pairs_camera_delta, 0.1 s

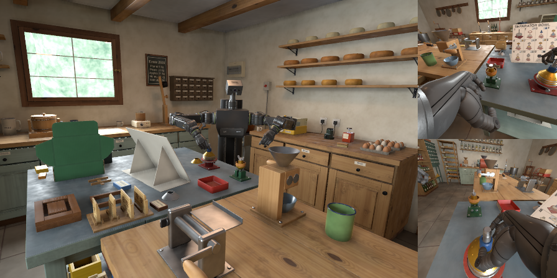R 5 62 1534, 56 78 25, 16 20 -97, 25, tips 13 13 90, 13 65 91, 5 37 62, -9 34 55, -18 34 48. L 316 34 1500, -58 75 33, 30 -19 93, 25, tips 13 -13 90, 14 -66 91, 5 -37 62, -8 -34 55, -18 -33 50. Base. Camera 491, 2 -98 -20

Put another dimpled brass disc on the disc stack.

R: position x=-3 y=-49 z=-9 rotation rx=+0.0 ry=+2.0 rz=+0.4 grip=+1 thumb thumb_x=+0 thumb_y=+0 thumb_z=+0 index index_x=+0 index_y=+1 index_z=+1 middle middle_x=+0 middle_y=+0 middle_z=+2 ring ring_x=+0 ring_y=+0 ring_z=+0 little little_x=+0 little_y=+0 little_z=+0 | L: position x=+0 y=+0 z=+0 rotation rx=-0.1 ry=+0.1 rz=+0.0 thumb thumb_x=+0 thumb_y=+0 thumb_z=+0 middle middle_x=+0 middle_y=+0 middle_z=-1 ring ring_x=+0 ring_y=+0 ring_z=+0 little little_x=+0 little_y=+0 little_z=+0 | base forward=+0 left=+0 turn_left=+0.0
